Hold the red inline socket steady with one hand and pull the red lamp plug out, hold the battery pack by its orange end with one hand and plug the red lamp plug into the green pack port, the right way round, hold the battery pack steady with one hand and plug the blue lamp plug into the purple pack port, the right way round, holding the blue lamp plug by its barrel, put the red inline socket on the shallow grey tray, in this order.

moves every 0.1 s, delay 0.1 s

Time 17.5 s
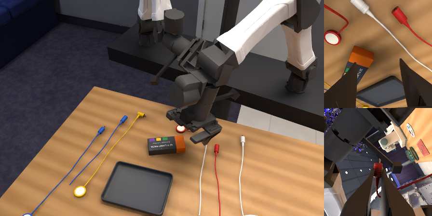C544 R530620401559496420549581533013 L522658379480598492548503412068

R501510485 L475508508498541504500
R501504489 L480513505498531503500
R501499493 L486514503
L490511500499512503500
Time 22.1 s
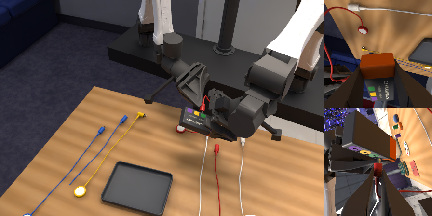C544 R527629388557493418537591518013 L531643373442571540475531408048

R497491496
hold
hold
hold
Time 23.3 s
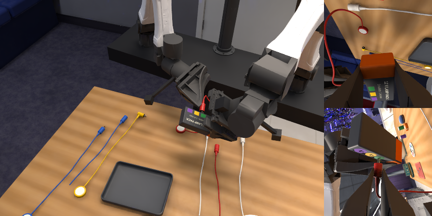C544 R527627387556490418539591515013 L531643373442571540475531408048

R496508495503501500500 L498492511505502503500
R493509494504502500500 L499490516508502502500
R490511494504504501500 L500489522510502502500
R490511494 L500489522511502502500
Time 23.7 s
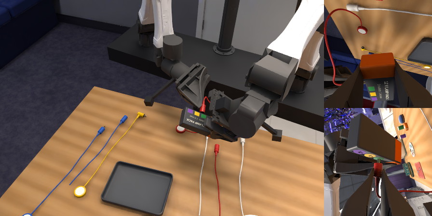C544 R526628386556490418539591515013 L531642373442571540475531408048

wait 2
L500489521
R491511495505505501500 L501489523
R486515492506507501500 L502486530515501501500
R479519489508510501500 L504482540520502500500
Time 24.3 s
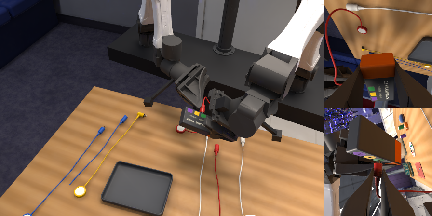C544 R526628386556490418539591515013 L531642374442571541474531409048

R469526484510514501500 L506475553527502499500
R461532482512518502500 L509468566534502498500
R458535481514520502500 L510466572537502497500
R457535482514522502500 L511464575539502496500
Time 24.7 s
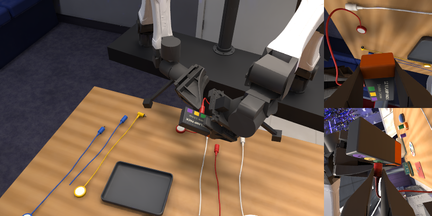C544 R525629385557490418538591516013 L531642374443571541473531409048

R457535484 L512463575
R458534485 L512463575540501497500
hold
hold
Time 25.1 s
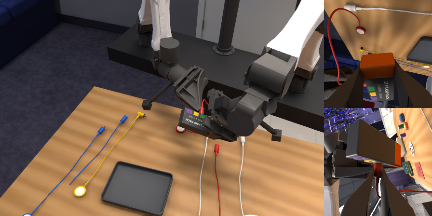C544 R524629384557490418538591516013 L531642374443572541474531409048

R473523491510517502500 L509473555530501499500
R486514495506512502500 L505482535520501501500
R496507499504508501500 L502489519512500503500
R503502502502504501500 L499494504505500504500
R507499504500501501500 L495497494499500506500
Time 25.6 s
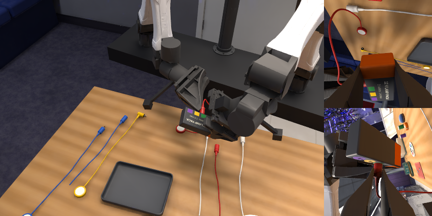C544 R526628385556490418539591515013 L532642374444572540475532409048

R509497505499498501500 L492499486495500506500
R508498505499497501500 L492499485494500506500
L492499489
R501501501501499500500 L492497496498501505500
R497504499502500500500 L494496503501501504500
L494495504502501504500
hold
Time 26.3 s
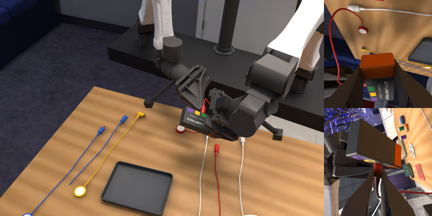C544 R526628385556489418538591514013 L532642373443572540475531408048

hold
R500504500502500500510
hold
hold
hold
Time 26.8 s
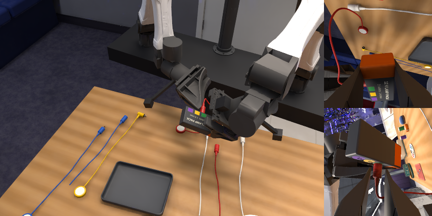C544 R526628385556490418538591514023 L532642373442571540475531408048

R500503501
R497500506501500500500
R493498511501500499500
R487502514503501498500
R480510511507502497500
R472522496516506494500
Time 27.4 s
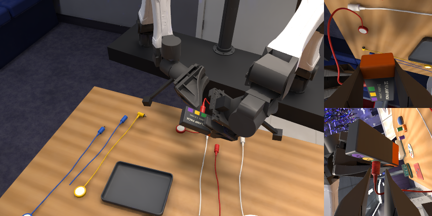C544 R524629388555492417538591516023 L532642373442571540475531408048

R465533479524511491507
R460546466533515488500
R457557462539519486500
R453566465544522484500
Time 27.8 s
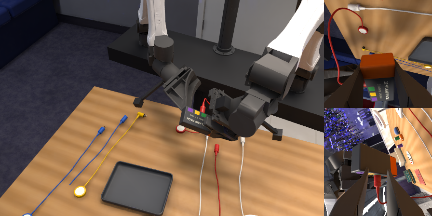C544 R514633381547500412547584525030 L532642373442571540475531408048

R451569472546524484500
R449567481547526483500
R448564490546527482500
R447560500546529482500
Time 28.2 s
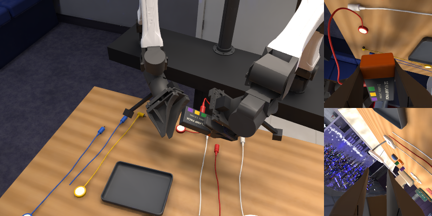C544 R500645369530524408566565538030 L532642373442571540475531408048

R448556508545531482500
R449551517544532483500
R449545524543534483500
R450539532542535484500
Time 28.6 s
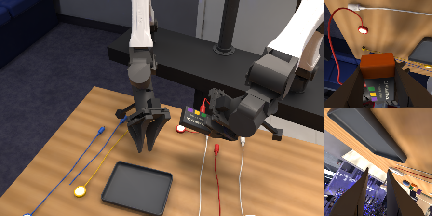C544 R484654365513550414585539536030 L532642373442571540475531408048

R451532538542536484500
R454526546541537486500
R457520553540538487500
R460515560540539488500
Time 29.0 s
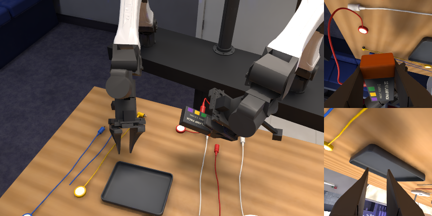C544 R469659369498573431597517515030 L532642373442571540475531408048

R463509564539540490500
R467503566538541491500
R471499569537540493500
R476500565534536495500
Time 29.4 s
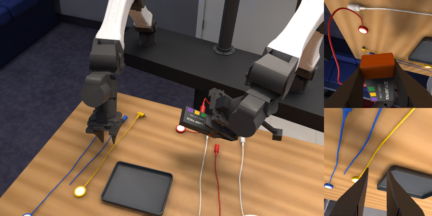C544 R457659379487590457598506483030 L532642373442571540475531408048

R482504559529530497500
R488510546522522498500
R493513532
R496511518
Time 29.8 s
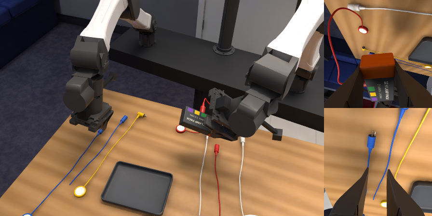C544 R451660393483597484591510459030 L532642373442571540475531408048

hold
hold
hold
R498503501499500501500
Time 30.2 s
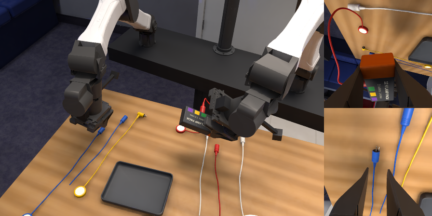C544 R451662395483598489589511456030 L532642373442571540475531408048

R496505500498500501500
R494511501
R492515498496499502500
R492520497
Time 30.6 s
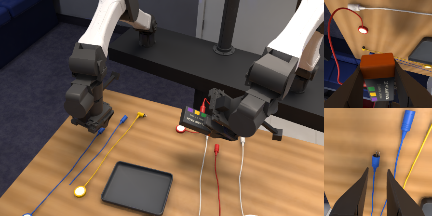C544 R450664397483598490589511455030 L532642373442571540475531408048

R493523497
R493519494497499501500
R494514493497499501470
hold
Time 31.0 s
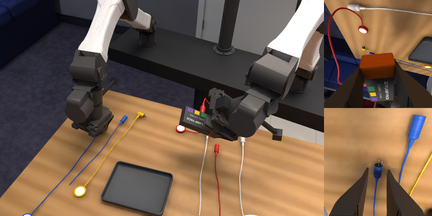C544 R449670398483598489589511456030 L532642373442571540475531408048

R498506496
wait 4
R501497496498500500500
R504490493495501498500 L495496503
R508480481488503496500 L491497503503498503500
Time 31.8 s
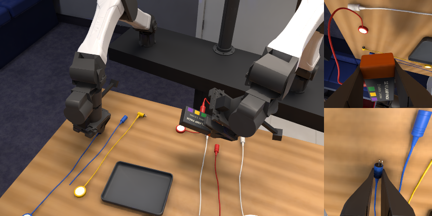C544 R449671397483598488589511456013 L532642373442571540475531408048

R513470467479505493500 L487498503505495503500
R519462453469507490500 L479501504509489503500
R523458442462507486500 L471502505514484502500
R526454434457506483500 L463501507518478502500
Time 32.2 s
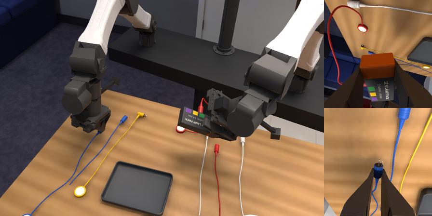C544 R452663390487595471587497451013 L529643374441570540480535409048

R527448427454504481500 L456498507522474502500
R527442425452502480500 L452494507526472502500
R525435426451499480500 L449491505528472503500
R523430430451496480500 L447488504531473503500
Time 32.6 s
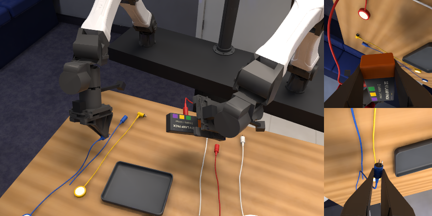C544 R459651374499578437582465455013 L519644377434564538502552415048

R522425435451492480500 L447484504532475503500
R520424441452488481500 L446480503534476503500
R518424449453485482500 L447477501536478503500
R515425457453481485500 L448476499539479502500
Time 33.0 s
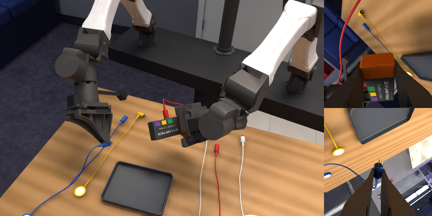C544 R463634358514545412576438480013 L506643378426555538521573435048

R513431466454478488500 L449475497541481502500
R510440478455474492500 L450474496542483501500
R507447489455471496500 L452473494544485500500
R503463502457469502500 L454473491545487499500
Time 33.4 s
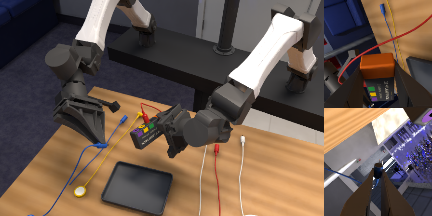C544 R463621349533508406570431519013 L492640376419543541532590470048

R501481513459468507500 L459474489546490497500
R502500522464470511500 L465477489542493497500
R505514527470473513500 L473479491537495497500
R509517526478480512500 L483483495528498498500
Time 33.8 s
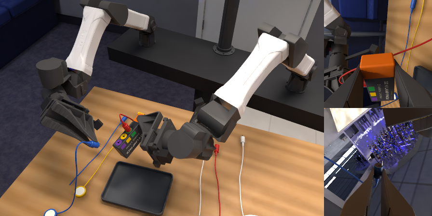C544 R461622350555482419563446555013 L481637372416530545538592509048

R511513522485486510500 L490485498
R510506516 L495487500511501501500
hold
R504501506496497503500
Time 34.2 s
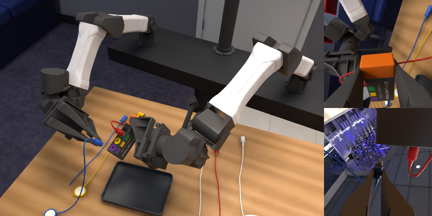C544 R463625355565478427561458567013 L478635371416526547541588523048

hold
hold
hold
hold
